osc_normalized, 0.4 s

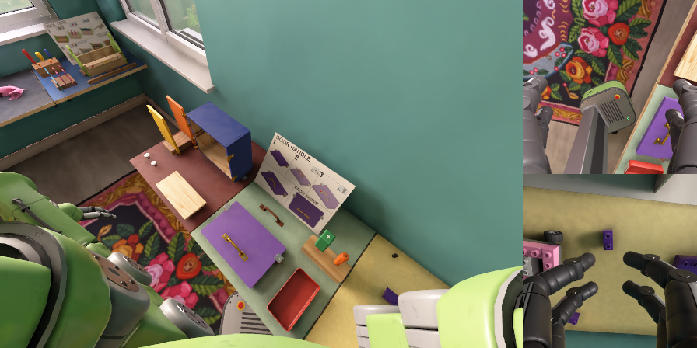R 82 -607 97, 0 0 -100, 55 83 0, 28, tips 18 -22 147, 18 22 147, -18 22 147, -18 -22 147. L 270 552 327, 0 0 -100, 90 -44 0, 126, tips 18 74 147, 18 -74 147, -18 -74 147, -18 74 147. Base. Camera 104 8 955, 56 4 -82, 8 -100 0

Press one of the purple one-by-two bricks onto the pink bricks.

[-0.016, -0.016, -0.145, 0.000, 0.000, 0.000, 0.56, 0.000, 0.000, 0.000, 0.000, 0.000, 0.000, 0.000, 0.000, 0.000, 0.000, 0.000, 0.000, -0.007, -0.008, 0.006, 0.000, 0.000, 0.000, -1.00, 0.000, 0.000, 0.000, 0.000, 0.000, 0.000, 0.000, 0.000, 0.000, 0.000, 0.000, 0.000, 0.000, 0.000, 0.000]
